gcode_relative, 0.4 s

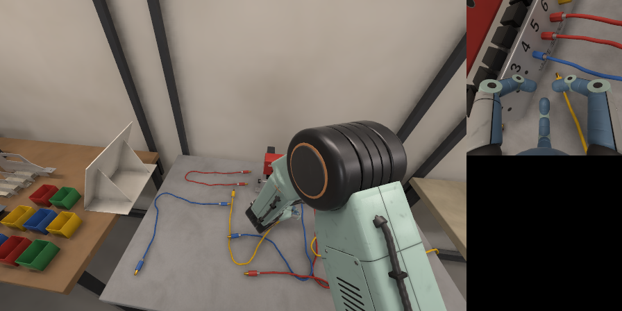R 526 69 927, 67 -45 -59, -65 4 -76, 28, tips 0 -22 132, 19 11 132, -19 12 132. Base. Camera 53 222 1565, 75 11 -66, 14 -99 0

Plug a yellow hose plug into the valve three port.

G91 G1 X-15.6 Y4.8 Z-3.5 A14.4 B3.7 C-16.1 S28.7
